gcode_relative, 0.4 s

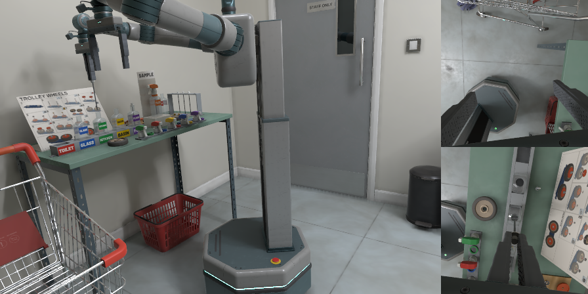R 745 -73 1168, 0 0 -100, 80 -60 0, 11. L 510 329 1217, 0 0 -100, 90 -43 0, 128. Base. Camera 105 1580 1222, 2 -96 -26, -100 0 -8

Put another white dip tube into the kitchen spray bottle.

T1 G91 G1 X0.2 Y-0.3 Z-53.3 A0.0 B0.0 C0.0 S7.2
